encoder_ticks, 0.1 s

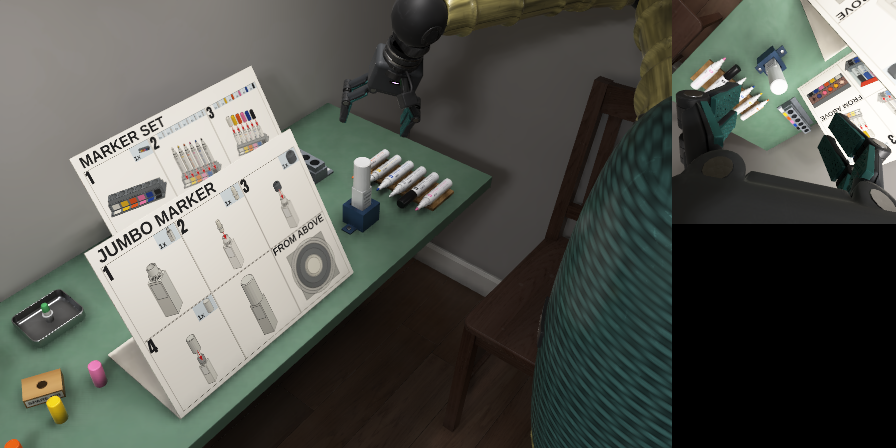R joints 152 87 33 137 -105 -86 122, 541 -444 263, 32 -15 -93, 91 31 27, 100. Torso joints 690. Camera 249 576 933, 25 -71 -66, -94 -34 0
3781,3043,2420,3601,856,1074,3432,100,690

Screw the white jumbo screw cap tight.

done
